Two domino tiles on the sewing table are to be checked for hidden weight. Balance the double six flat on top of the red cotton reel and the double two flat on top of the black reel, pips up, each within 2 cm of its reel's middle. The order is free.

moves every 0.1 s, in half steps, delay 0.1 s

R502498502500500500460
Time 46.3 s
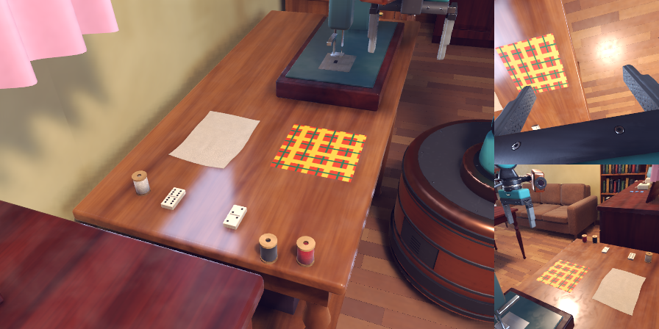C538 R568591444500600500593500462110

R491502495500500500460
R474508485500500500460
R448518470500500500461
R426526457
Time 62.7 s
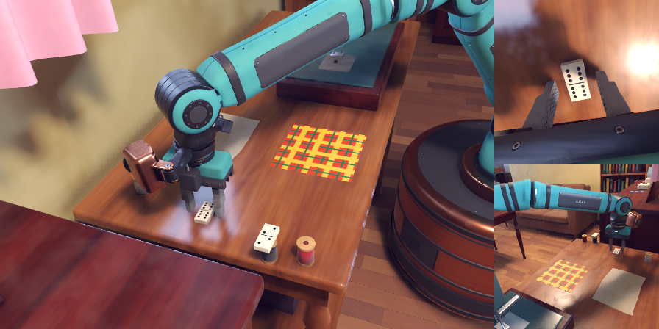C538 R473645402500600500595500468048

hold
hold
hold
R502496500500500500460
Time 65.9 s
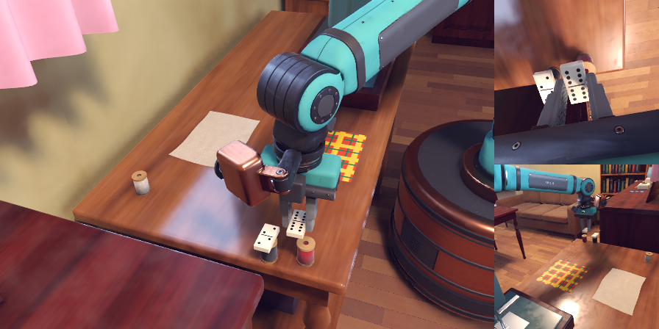C538 R514628373500600500595500468025

R515538492
R508530497
R504518502
R502508502
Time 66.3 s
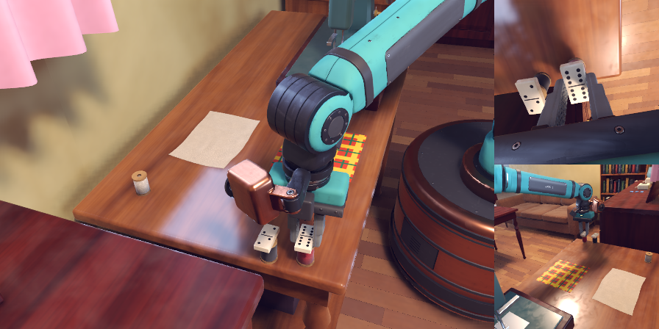C538 R516634372500600500595500468025

hold
hold
hold
R502498502500500500529
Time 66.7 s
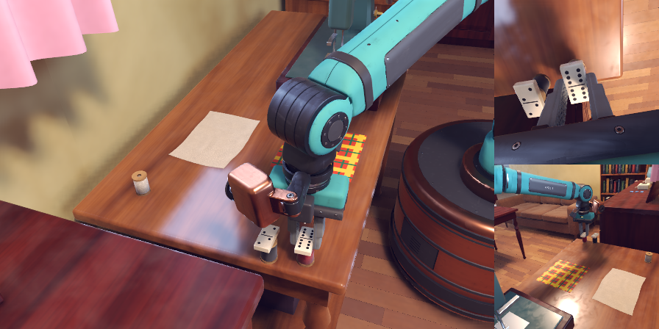C538 R516635372500600500595500468025

hold
hold
hold
R502494500
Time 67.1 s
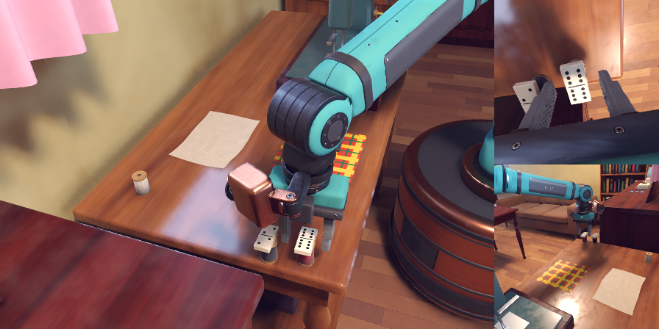C538 R516635372500600500595500468054

R502478500
R502458500
R502430502
R502410502
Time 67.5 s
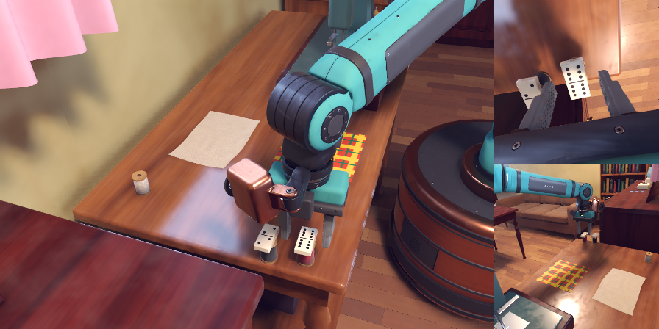C538 R516632372500600500595500468054

R502398502
R502402502
R502430502
R502462502
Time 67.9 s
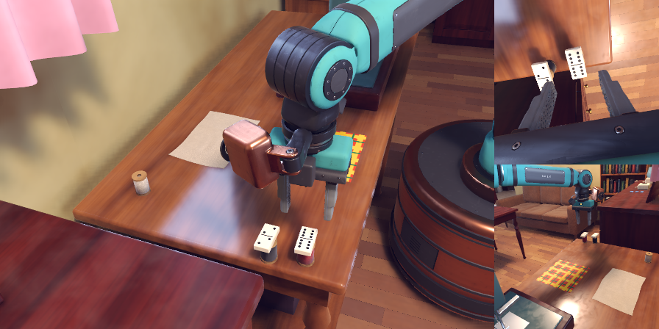C538 R516617372500600500595500468054

R502486500
hold
hold
hold
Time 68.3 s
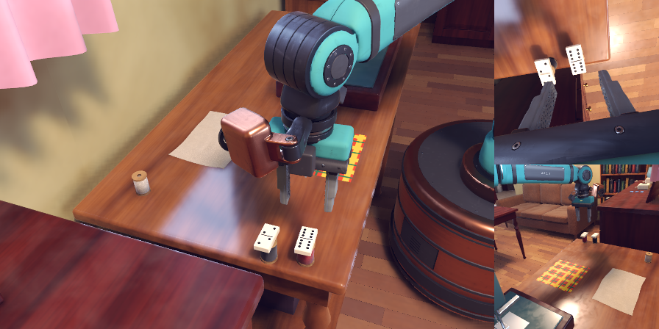C538 R516614372500600500595500468054

hold
hold
hold
hold
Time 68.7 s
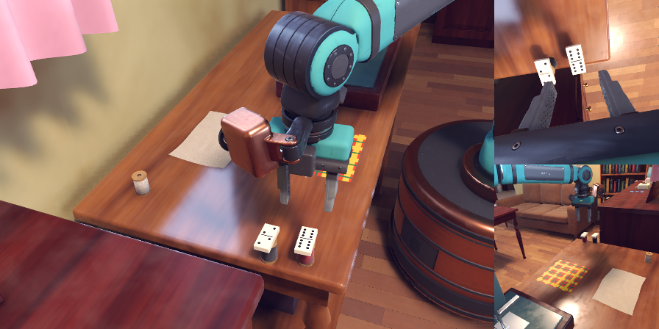C538 R516614372500600500595500468054

hold
hold
hold
hold
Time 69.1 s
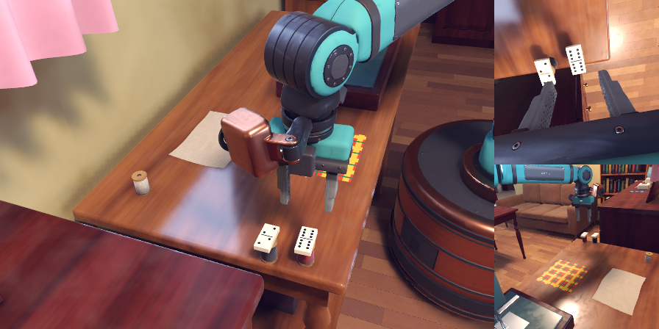C538 R516614372500600500595500468054

hold
hold
hold
hold
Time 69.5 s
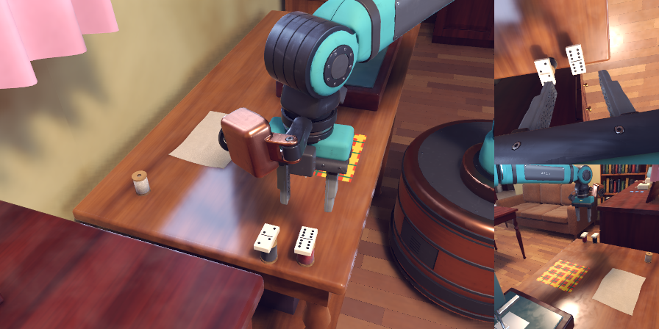C538 R516614372500600500595500468054

done
